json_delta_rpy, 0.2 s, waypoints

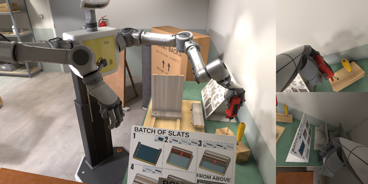R 649 -293 1108, -17 0 -99, 97 17 -17, 39, tips 14 23 134, 24 79 135, 7 78 135, -12 79 131. L 828 318 982, 4 -1 -100, -51 -86 -1, 35, tips 14 -24 134, 25 -75 135, 7 -75 135, -11 -65 130. Base. Camera 1162 -593 1509, -68 58 -45, 66 75 -3

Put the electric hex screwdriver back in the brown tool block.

{"right": {"position": {"x": -0.4, "y": -0.1, "z": 0.2}, "thumb": {"thumb_x": -0.2, "thumb_y": -0.1, "thumb_z": 0.0}, "index": {"index_x": 0.0, "index_y": 0.8, "index_z": 0.1}, "middle": {"middle_x": 0.0, "middle_y": -0.2, "middle_z": -0.1}, "ring": {"ring_x": 0.0, "ring_y": -0.1, "ring_z": 0.0}}, "left": {"position": {"x": 0.8, "y": -0.2, "z": -2.7}, "rotation": {"roll": -0.4, "pitch": -0.4, "yaw": 0.0}, "grip": 0.19, "thumb": {"thumb_x": 0.0, "thumb_y": -51.0, "thumb_z": -23.0}, "index": {"index_x": -4.3, "index_y": 35.5, "index_z": -14.9}, "middle": {"middle_x": -1.0, "middle_y": 17.8, "middle_z": -6.3}, "ring": {"ring_x": 0.6, "ring_y": 0.0, "ring_z": 0.0}}}
